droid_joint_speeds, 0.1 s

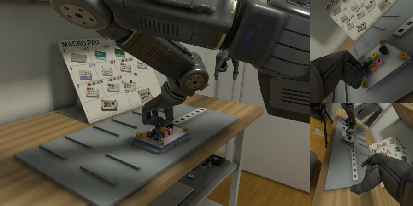R joints 123 96 -121 134 100 -58 -19, 362 -271 154, 0 0 -100, 57 82 0, 40, tips 12 3 104, 12 75 105, 5 37 62, -8 34 55, -18 32 50. L joints 107 32 -131 142 37 -76 122, 379 99 61, 0 0 -100, -100 1 0, 0, tips 18 -37 67, 15 -39 104, 5 -36 62, -8 -34 56, -19 -32 50. Torso joints 670. Base. Camera -41 673 361, 58 -76 -30, -79 -61 3

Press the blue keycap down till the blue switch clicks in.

[0.00, 0.01, 0.00, 0.01, 0.00, 0.00, 0.00, 0.50, 0.000, 0.000, 0.000, 0.000, 0.000, 0.000, 0.000, 0.000, 0.000, 0.000, 0.000, 0.000, 0.000, 0.000, 0.000, 0.09, 0.02, 0.07, 0.03, 0.13, 0.00, -0.05, 1.00, 0.000, 0.000, 0.000, -0.002, -0.014, 0.005, 0.000, 0.000, 0.000, 0.000, 0.000, 0.000, 0.000, 0.000, 0.000, 0.001, 0.000, 0.000, 0.00]
